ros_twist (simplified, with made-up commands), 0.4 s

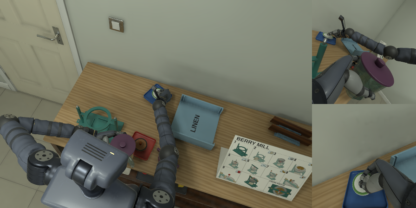R 794 -36 60, 46 53 -71, 76 -65 1, 2, tips 15 34 124, 16 58 126, 7 44 64, -10 41 57, -22 41 51. L 329 33 168, -42 -86 -31, -90 44 -2, 96, tips 15 10 123, 21 -110 121, 4 -109 123, -12 -106 122, -28 -104 102. Base. Camera -96 -194 1399, 51 9 -85, 31 -95 8

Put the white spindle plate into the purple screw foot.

right_twist: {linear: {x: -0.002, y: 0.001, z: 0.049}, angular: {x: 0.00, y: 0.00, z: 0.00}}
right_gripper: {position: 0.000}
right_thumb: {thumb_x: 0.000, thumb_y: 0.000, thumb_z: 0.000}
right_index: {index_x: 0.000, index_y: 0.000, index_z: 0.000}
right_middle: {middle_x: 0.000, middle_y: 0.001, middle_z: -0.004}
right_ring: {ring_x: 0.000, ring_y: 0.002, ring_z: -0.002}
right_little: {little_x: -0.001, little_y: 0.002, little_z: -0.002}
left_twist: {linear: {x: 0.000, y: 0.000, z: 0.000}, angular: {x: 0.00, y: 0.00, z: 0.00}}
left_gripper: {position: 0.090}
left_thumb: {thumb_x: 0.000, thumb_y: 0.000, thumb_z: 0.000}
left_index: {index_x: 0.000, index_y: 0.000, index_z: 0.000}
left_middle: {middle_x: 0.000, middle_y: 0.000, middle_z: 0.000}
left_ring: {ring_x: 0.000, ring_y: 0.000, ring_z: 0.000}
left_little: {little_x: 0.000, little_y: 0.000, little_z: 0.000}
cmd_vel: {linear: {x: 0.000, y: 0.000}, angular: {z: 0.000}}
